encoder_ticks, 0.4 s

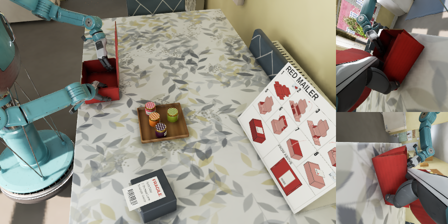R joints 27 32 -38 87 75 -40 -96, 519 -130 24, 61 14 -78, -9 99 11, 4, tips 16 38 123, 21 57 124, 4 57 124. L joints 41 25 -47 78 70 -54 -75, 530 97 26, 36 -5 -93, 4 100 -4, 4, tips 19 -38 124, 21 -57 124, 3 -57 124. Torso joints 319. Base. Camera 636 -1051 831, 11 69 -71, 99 -17 -1
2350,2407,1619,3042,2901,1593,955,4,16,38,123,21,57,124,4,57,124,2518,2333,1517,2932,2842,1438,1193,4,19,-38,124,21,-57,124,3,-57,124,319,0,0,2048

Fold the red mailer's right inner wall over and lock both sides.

2307,2404,1620,3033,2948,1684,815,0,17,52,117,20,50,121,5,54,122,2518,2328,1513,2916,2840,1440,1187,0,25,-54,118,20,-49,121,4,-52,122,319,0,0,2048
